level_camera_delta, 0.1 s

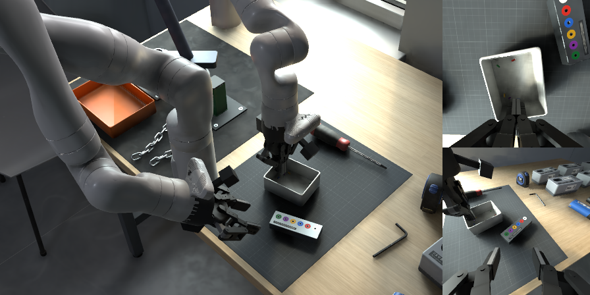R -25 892 698, 73 64 23, 30 0 -95, 53. L 57 932 868, 0 100 0, -73 0 -68, 0. Camera 981, -6 71 71, 100 8 0

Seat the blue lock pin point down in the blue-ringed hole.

R500500500 L499515500499500500500
